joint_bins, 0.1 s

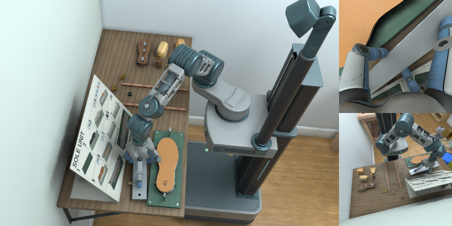R joints 33 -89 38 86 0 56 51, 447 282 28, 0 0 -100, 100 10 0, 49, tips 0 -35 156, 115 0 146, 0 33 158, -114 0 146. Torso joints 572. Base. Camera 364 986 1357, -1 -58 -81, -100 -7 7

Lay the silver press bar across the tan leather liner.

128 127 124 129 128 132 129 54 128 128 128 128 128 128 128 128 128 128 128 128 128 128 128 128
